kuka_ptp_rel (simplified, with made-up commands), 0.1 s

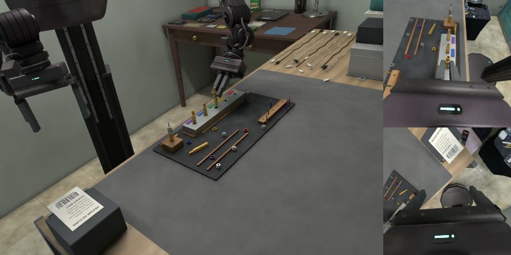R joints 10 -4 -24 113 2 -114 32, 460 -53 221, 16 7 -99, -16 -98 -10, 110. L joints 55 99 -119 100 0 40 -144, 282 400 86, 39 -66 -65, -86 -51 0, 10. Torso joints 834. Base. Camera 1133 91 539, -82 20 -54, 31 94 -13

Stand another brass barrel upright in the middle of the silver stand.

L: PTP_REL {A1 -0.07, A2 -0.41, A3 -0.31, A4 -0.34, A5 0.53, A6 -0.01, A7 0.19}
L: GRIP(0.4)
